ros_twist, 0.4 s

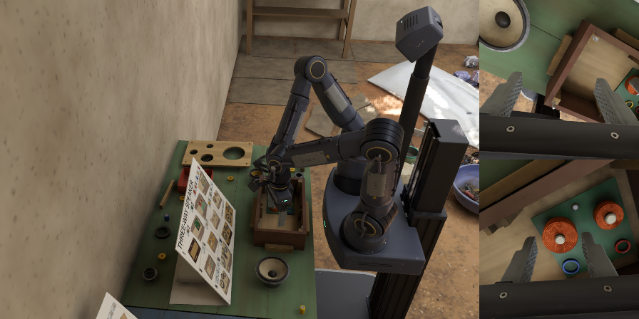R 362 -39 58, 1 0 -100, -37 -93 -1, 50. L 359 169 197, 0 -1 -100, 38 -93 1, 82. Base. Camera 385 1191 1209, 7 -79 -61, -100 -10 1

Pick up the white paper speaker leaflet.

right_twist: {linear: {x: 0.121, y: 0.000, z: 0.181}, angular: {x: 0.56, y: -0.72, z: 0.32}}
right_gripper: {position: 0.050}
left_twist: {linear: {x: -0.001, y: 0.000, z: 0.000}, angular: {x: 0.00, y: 0.00, z: 0.00}}
left_gripper: {position: 0.082}
cmd_vel: {linear: {x: 0.000, y: 0.000}, angular: {z: 0.000}}
